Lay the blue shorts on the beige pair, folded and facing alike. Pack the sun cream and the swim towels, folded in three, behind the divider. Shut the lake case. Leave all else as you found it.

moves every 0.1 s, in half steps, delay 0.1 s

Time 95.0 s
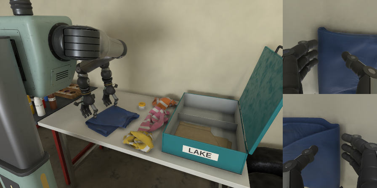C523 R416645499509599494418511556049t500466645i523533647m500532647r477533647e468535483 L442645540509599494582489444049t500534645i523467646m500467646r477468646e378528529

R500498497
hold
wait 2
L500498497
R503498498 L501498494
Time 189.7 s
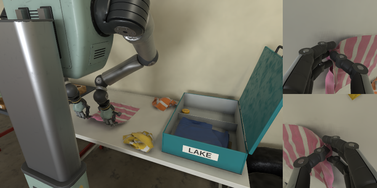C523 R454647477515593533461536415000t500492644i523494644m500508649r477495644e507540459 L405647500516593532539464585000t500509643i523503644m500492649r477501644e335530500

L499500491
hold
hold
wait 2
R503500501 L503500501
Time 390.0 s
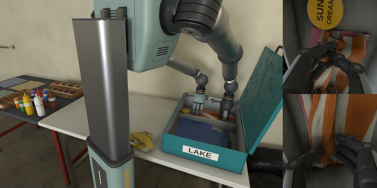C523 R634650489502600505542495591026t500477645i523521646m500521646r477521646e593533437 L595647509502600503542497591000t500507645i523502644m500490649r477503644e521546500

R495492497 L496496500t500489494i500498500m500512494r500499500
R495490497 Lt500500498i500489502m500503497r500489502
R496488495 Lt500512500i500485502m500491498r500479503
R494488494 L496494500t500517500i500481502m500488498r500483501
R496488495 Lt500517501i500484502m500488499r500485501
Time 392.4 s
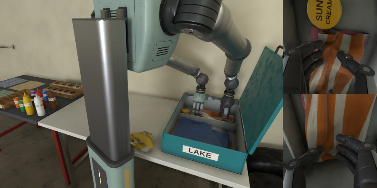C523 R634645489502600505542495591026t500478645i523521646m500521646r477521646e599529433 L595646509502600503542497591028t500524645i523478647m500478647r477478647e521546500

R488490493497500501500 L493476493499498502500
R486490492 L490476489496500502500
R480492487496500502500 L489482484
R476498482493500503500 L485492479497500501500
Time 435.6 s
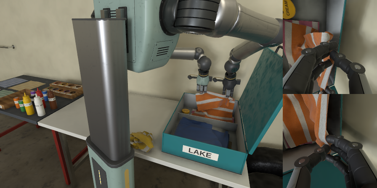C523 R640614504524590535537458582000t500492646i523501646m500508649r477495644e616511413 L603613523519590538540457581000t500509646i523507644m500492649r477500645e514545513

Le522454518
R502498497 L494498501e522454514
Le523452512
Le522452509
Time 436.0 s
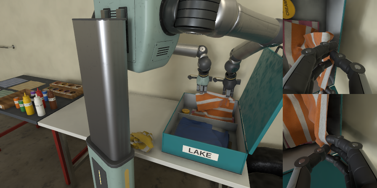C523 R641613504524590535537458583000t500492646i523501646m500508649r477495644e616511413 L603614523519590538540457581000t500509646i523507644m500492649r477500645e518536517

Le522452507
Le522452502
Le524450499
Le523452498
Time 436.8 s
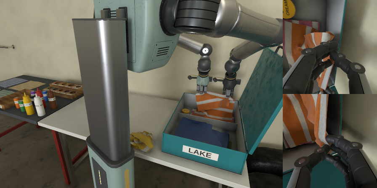C523 R641613504524590535537458582000t500492646i523501646m500508649r477495644e616511413 L603614523519591538539458581000t500509646i523507644m500492649r477500645e527517518

R497490489 L493486496e515466491
R494478480501500498500 L487474487
R489464472e514476471 L482464477501500498500
R486456465501500498500e515470465 L481456469503498499500e504470500
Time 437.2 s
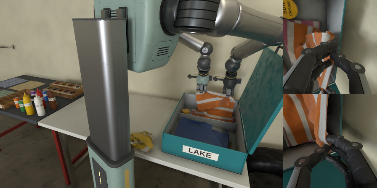C523 R640610502524590536537457582000t500492646i523501646m500508649r477495644e617510411 L602610520519590538540457581000t500509646i523507644m500492649r477500645e529508517

R484452462502500497500e516470460 L478452467503498499500e508464495
R485452460502498497500 L479450466503500499500
R487450461503498499500 L480448468503500499500
R486450463503500499500 L480448468503500499500e506464494
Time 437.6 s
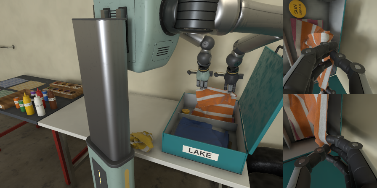C523 R636600494525589538536455582000t500492646i523501646m500508649r477495644e621503401 L598600513520589540539455580000t500509646i523507644m500492649r477500645e530501518

R486448463 L480446468504500498500e512446484
R486448465503500499500 L479448470506498499500e513438475
R486448465504500498500 L479446470e512428470
R486446465504500498500 L479444470503500499500e508430472
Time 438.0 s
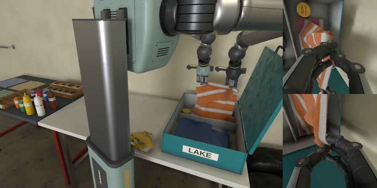C523 R633589487526588541536452580000t500492646i523501646m500508649r477495644e623498390 L595589506522588543538452579000t500509646i523507644m500492649r477500646e532490515

R488448466503500499500 L480446471504500500500e506436468
R489444469503500499500 L481444474504498500500e504440467
R490444470503500499500 L481444474503498499500e500448474
R491444473503500502500 L482442477503498499500e496444472
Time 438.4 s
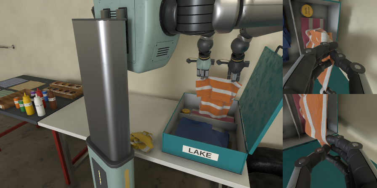C523 R629577480526586544535449579000t500492646i523501646m500508649r477495644e623492380 L592577499522586545538450578000t500509646i523507644m500492649r477500646e533476509

R492442476503498502500 L482440479506498499500e495440466
R493442477503498502500 L484440480e493438462
R492444479503500502500 L486444482503498499500e490444468
R493448481504500500500 L485448483503498499500
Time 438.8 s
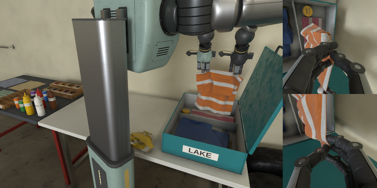C523 R627565476524585547536447577000t500492646i523502646m500508649r477495644e622488372 L589565494523585547537447577000t500509646i523507644m500492649r477500646e532463502

R495458485 L485456486503498499500e490466478
R496466488502498501500 L489464491e490462470
R498478492 L492478495e493474477
hold
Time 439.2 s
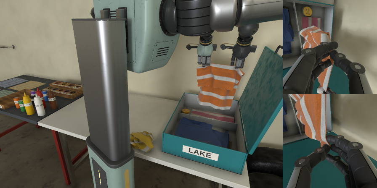C523 R626556473523584550535445576000t500492646i523502646m500508649r477495644e621485366 L588556491524584549535446576000t500509646i523507644m500492649r477500646e529453497

hold
hold
hold
L493496503
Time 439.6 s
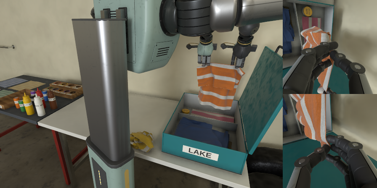C523 R626556473523584550535445576000t500492646i523502646m500508649r477495644e621485365 L588556491524584549536446576000t500509646i523507644m500492649r477500646e529452496

hold
hold
hold
hold
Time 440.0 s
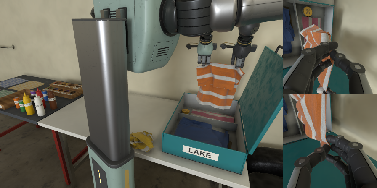C523 R626556473523584550535445576000t500492646i523502646m500508649r477495644e621485365 L588556491524584549536446576000t500509646i523507644m500492649r477500646e528452496

hold
hold
hold
hold
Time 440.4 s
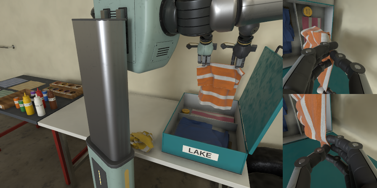C523 R626556473523584550535445576000t500492646i523502646m500508649r477495644e621485365 L588556491524584549536446576000t500509646i523507644m500492649r477500646e528452496

hold
hold
hold
hold
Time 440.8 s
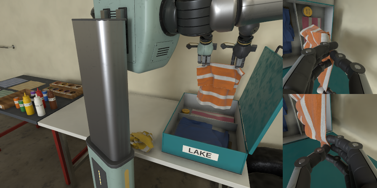C523 R626556473523584550535445576000t500492646i523502646m500508649r477495644e621485365 L588556491524584549536446576000t500509646i523507644m500492649r477500646e528452496

hold
hold
B499502501
B494509504
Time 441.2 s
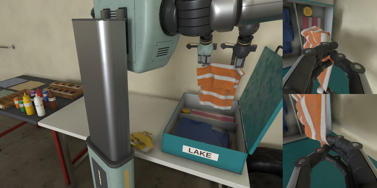C523 R626556473523584550535445576000t500492646i523502646m500508649r477495644e621485365 L588556491524584549536446576000t500509646i523507644m500492649r477500646e528452496

B487520509
B480532515
B474540520
B470547523
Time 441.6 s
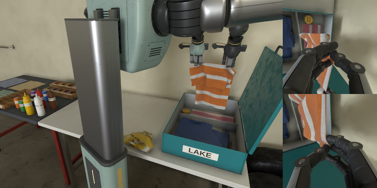C523 R613557480520584551533445577000t500492646i523502646m500508649r477495644e613484372 L575556497521584550533446577000t500509646i523507644m500492649r477500646e517452500

B467551525
L496500499502500501500 B467550525
B470546523
B475540520
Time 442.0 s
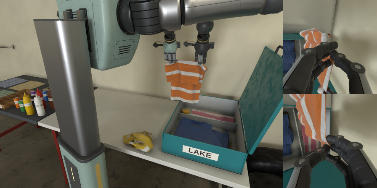C523 R580556497517584552526446580000t500492646i523502646m500508649r477495644e591485388 L541556511518584551527446579000t500509646i523507644m500492649r477500646e486452508

B479533516
R510502498 B486521511
B494510505
hold
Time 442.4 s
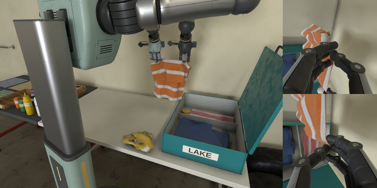C523 R563556505515584552523446581000t500492646i523502646m500508649r477495644e575485397 L522556517516584552524446581000t500509646i523507644m500492649r477500646e465452512

hold
hold
hold
hold
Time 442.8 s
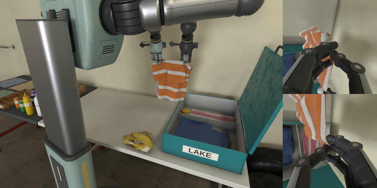C523 R565557504514584552524446580000t500492646i523502646m500508649r477495644e575485397 L525556516515584552524446580000t500509646i523507644m500492649r477500646e465452512

hold
hold
hold
hold
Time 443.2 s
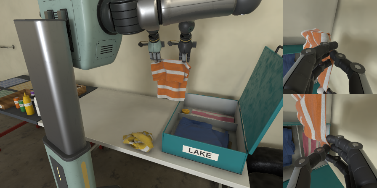C523 R563556505515584552523445581000t500492646i523502646m500508649r477495644e575485398 L523556517516584552524446580000t500509646i523507644m500492649r477500646e464452512

R498498499500500500500 L498498499500500500500
hold
hold
R497498500
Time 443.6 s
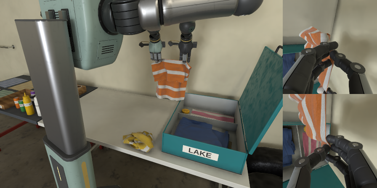C523 R564556504515584553523445580000t500492646i523502646m500508649r477495644e575485397 L524556516516584552524446580000t500509646i523507644m500492649r477500646e464452512

hold
hold
hold
hold
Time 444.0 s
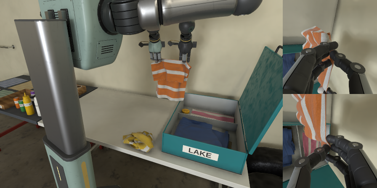C523 R564556505515584553523445580000t500492646i523502646m500508649r477495644e575485397 L524556516516584552524446580000t500509646i523507644m500492649r477500646e464452512

hold
hold
hold
hold
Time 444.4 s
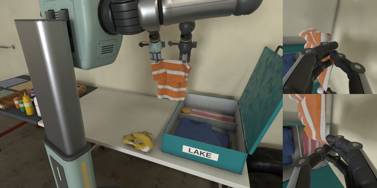C523 R564556504515584553523445580000t500492646i523502646m500508649r477495644e575485397 L524556516516584552524446580000t500509646i523507644m500492649r477500646e464452512

hold
hold
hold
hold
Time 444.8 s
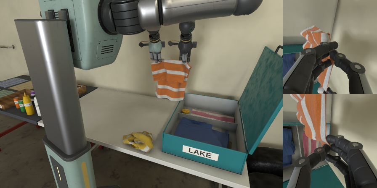C523 R564556505515584553523445580000t500492646i523502646m500508649r477495644e575485397 L524556516516584552524446580000t500509646i523507644m500492649r477500646e464452512

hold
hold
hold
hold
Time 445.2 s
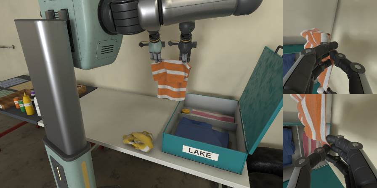C523 R564556505515584553523445580000t500492646i523502646m500508649r477495644e575485397 L524556516516584552524446580000t500509646i523507644m500492649r477500646e464452512

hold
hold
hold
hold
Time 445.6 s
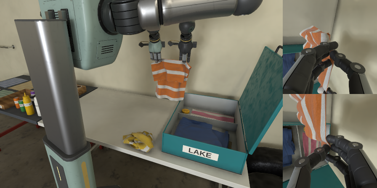C523 R564556505515584553523445580000t500492646i523502646m500508649r477495644e575485397 L524556516516584552524446580000t500509646i523507644m500492649r477500646e464452512

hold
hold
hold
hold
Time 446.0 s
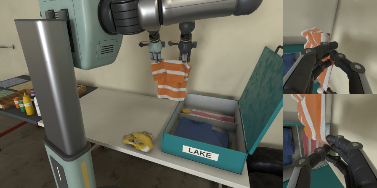C523 R564556505515584553523445580000t500492646i523502646m500508649r477495644e575485397 L524556516516584552524446580000t500509646i523507644m500492649r477500646e464452512

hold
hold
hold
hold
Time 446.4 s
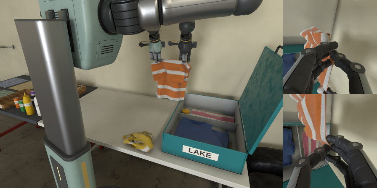C523 R564556505515584553523445580000t500492646i523502646m500508649r477495644e575485397 L524556516516584552524446580000t500509646i523507644m500492649r477500646e464452512

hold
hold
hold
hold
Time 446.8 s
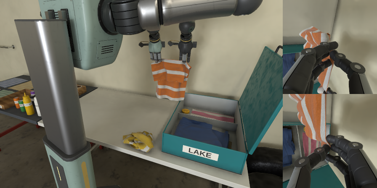C523 R564556505515584553523445580000t500492646i523502646m500508649r477495644e575485397 L524556516516584552524446580000t500509646i523507644m500492649r477500646e464452512

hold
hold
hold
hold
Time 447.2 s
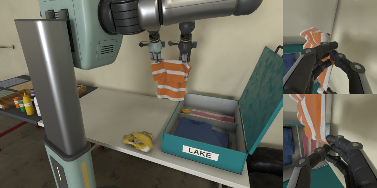C523 R564556505515584553523445580000t500492646i523502646m500508649r477495644e575485397 L524556516516584552524446580000t500509646i523507644m500492649r477500646e464452512

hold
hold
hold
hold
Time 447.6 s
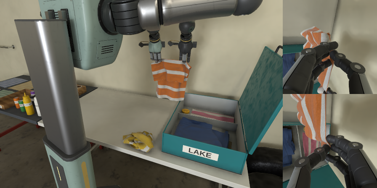C523 R564556505515584553523445580000t500492646i523502646m500508649r477495644e575485397 L524556516516584552524446580000t500509646i523507644m500492649r477500646e464452512

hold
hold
R483504504498502499500 L479504506499502502500
R465508507497504500500 L461508514497504500500
R448512511496506502500 L446512522496504502500
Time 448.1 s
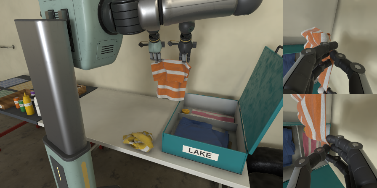C523 R563556505515584552524445580000t500492646i523502646m500508649r477495644e575484399 L523556516516584552525446580000t500509646i523507644m500492649r477500646e464452513

R439516516496506502500 L438514526496504502500
R434518515494506500500 L434516525496506502500
R434518512494508500500 L434516525495506503500
R434518512493508502500e487488576 L434518525495506503500
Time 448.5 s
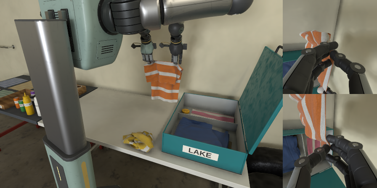C523 R551560508516586549528448581000t500492646i523502646m500508649r477495644e575484410 L511560521518586549528448581000t500509646i523507644m500492649r477500646e457451523

R436518513493508502500e483488578 L434518525495506503500e458498543
R436520510495508503500e482496577 L434520522495506503500e458498540
R437526506493508502500 L436522519495508503500
R443536499493506502500 L441532510495506503500
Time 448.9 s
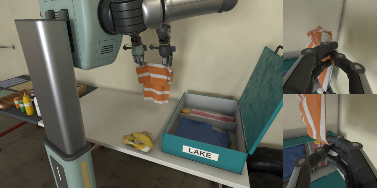C523 R537564510518588544534452581000t500492646i523502646m500508649r477495644e571482427 L498564526518588544533452581000t500509646i523507644m500492649r477500646e448450532

R451544489493504502500 L449544498492504503500
R464552477492502503500 L462552486490502505500
R477556472490502505500 L473556477492502506500
R483558467490502505500 L481556473493502505500
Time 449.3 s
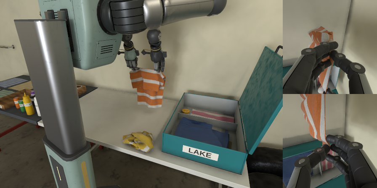C523 R526573509517590539537457582000t500492646i523502646m500508649r477495644e568485438 L487573526518591538537458583000t500509646i523507644m500492649r477500646e444456539

R485560466490502502500e497532513 L482558472493500505500
R485562471490500502500e497534510 L483560477492500503500
R490564481492500503500e499536504 L486562485492502503500
R502562501 L496560505
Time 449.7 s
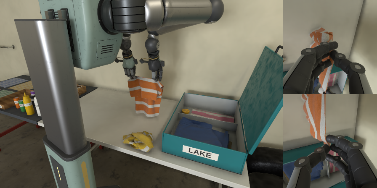C523 R523586503515593533539464585000t500492646i523502646m500508649r477495644e567493440 L484586520515593533539464585000t500509646i523507644m500492649r477500646e449466540

R511556520 L509554523e492566530
R518554531 L516552537e474580546
R520552538 L516552543e473576537
R520550541 L516548546501500498500e471568531
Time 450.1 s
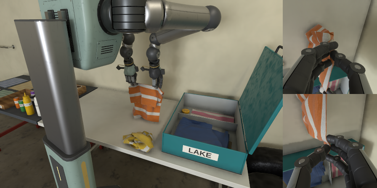C523 R525599506514594531540466585000t500492646i523502646m500508649r477495644e566500442 L486599524514594531540466585000t500509646i523507644m500492649r477500646e448480546

R522546542501500498500 L518544547503500497500e472562526
R522546542 L519544548e477554520
R522544542501500498500 L520542547503500500500e477554517
R522544542501500498500 L520542547503500500500e482548511
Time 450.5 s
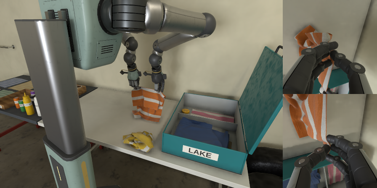C523 R529609516515594532540465585000t500492646i523502646m500508649r477495644e563506446 L491609534515594532540465585000t500509646i523507644m500492649r477500646e442493551

R522544545504500498500 L519542548504500498500e490536505
R522546542 L519544548e483546507
R523542544 L522542548e483550504
R522544545503500497500 L521542550504500498500
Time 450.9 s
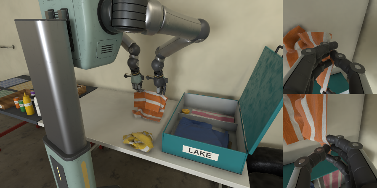C523 R534618527515593533540463584000t500492646i523502646m500508649r477495644e560512450 L496619544515593533540463584000t500509646i523507644m500492649r477500646e439503553

R523542546505500497500 L522538551505500497500
R522542545 L522538551505500497500e494542495
R523542546504500498500 L522538551505500497500e492546493
R523540546505500497500 L521540550505500497500
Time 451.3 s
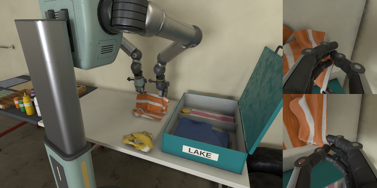C523 R539628537517592535539461583000t500492646i523502646m500508649r477495644e554518456 L501628555516592536539461583000t500509646i523507644m500492649r477500646e438511552

R522540545505500497500 L522538551505500497500
R522538542507500498500 L520534547505500497500
R521534540 L520530544505500497500
R518528531504500498500 L517526536505502497500e502538486
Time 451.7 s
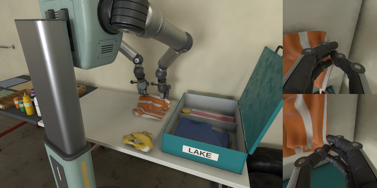C523 R544636548518590539538457582000t500492646i523502646m500508649r477495644e545526461 L505637566518590539538457582000t500509646i523507644m500492649r477500646e440519549

R513520525 L512520529e500536487
R505512512503500497500 L504510517501500498500
hold
hold
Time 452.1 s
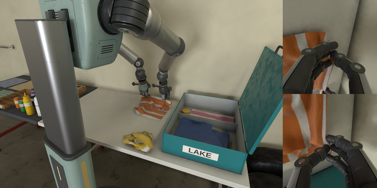C523 R547641554519589541538455581000t500492646i523501646m500508649r477495644e539530465 L508642572519589541538455581000t500509646i523507644m500492649r477500646e440524547

hold
hold
R501498498t500512494i500498498m500489495r500502500 L500498503t500487493i500497501m500512495r500502498
R503498500t500501497i500508500m500500497r500513502 L500496503t500499497i500486503m500501497r500492500
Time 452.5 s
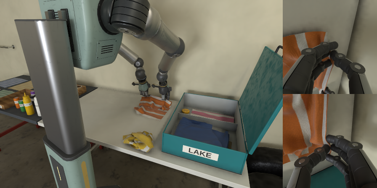C523 R547641554520589541538455581000t500492646i523501646m500508649r477495644e538531464 L508641572519589541538455581000t500509646i523507644m500492649r477500646e440524547

R503496500t500487499i500517501m500511498r500525503 L500496503t500512498i500480502m500489498r500487500
R500496500t500482500i500515500m500515498r500521502 Lt500517499i500477502m500488498r500482501
R499496502t500482500i500517500m500515499r500516501 L502496501t500517500m500485499r500483501
R499496502t500490501i500510501m500508500r500510501 Lt500510501i500486501r500487501
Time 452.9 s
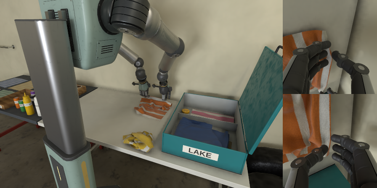C523 R548641555520589541538454581014t500484645i523514646m500516647r477514646e538531465 L509641573519589541538455581013t500516644i523490646m500485647r477488646e440524547

R499496502t500496500 L502496501t500504500m500495500r500493500
R499496502r500504500 L502496501i500495500
R500496500i500501500 L502496501
R500496500
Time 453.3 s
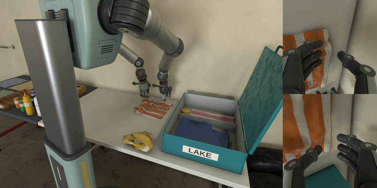C523 R548641556520589541538455581032t500475645i523524647m500524647r477523647e537531465 L509641574519589541538455581031t500525645i523477647m500476646r477476647e440524547

R500496500 L502496501
R500496500
R500498500
hold
